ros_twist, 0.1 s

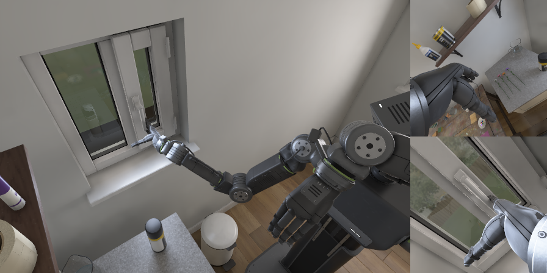R 510 -687 406, 83 -55 0, -55 -83 0, 81, tips 5 -16 100, 24 123 78, 4 130 84, -14 123 80, -33 105 70. L 404 -46 646, 0 0 -100, -100 0 0, 81, tips 13 10 103, 18 -89 104, 3 -90 105, -11 -90 102, -24 -88 86. Camera 689 46 1120, -41 -57 -72, -82 57 2

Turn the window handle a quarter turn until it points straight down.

right_twist: {linear: {x: -0.079, y: 0.120, z: -0.007}, angular: {x: -0.05, y: 0.11, z: -0.01}}
right_gripper: {position: 0.081}
right_thumb: {thumb_x: 0.000, thumb_y: 0.000, thumb_z: 0.000}
right_index: {index_x: -0.009, index_y: -0.016, index_z: 0.010}
right_middle: {middle_x: -0.012, middle_y: -0.012, middle_z: 0.015}
right_ring: {ring_x: -0.014, ring_y: 0.006, ring_z: 0.001}
right_little: {little_x: 0.000, little_y: 0.000, little_z: 0.000}
left_twist: {linear: {x: 0.015, y: 0.003, z: -0.004}, angular: {x: 0.00, y: 0.00, z: -0.01}}
left_gripper: {position: 0.081}
left_thumb: {thumb_x: 0.000, thumb_y: 0.000, thumb_z: 0.000}
left_index: {index_x: 0.000, index_y: 0.000, index_z: 0.000}
left_middle: {middle_x: 0.000, middle_y: 0.000, middle_z: 0.000}
left_ring: {ring_x: 0.000, ring_y: 0.000, ring_z: 0.000}
left_little: {little_x: 0.000, little_y: 0.000, little_z: 0.000}
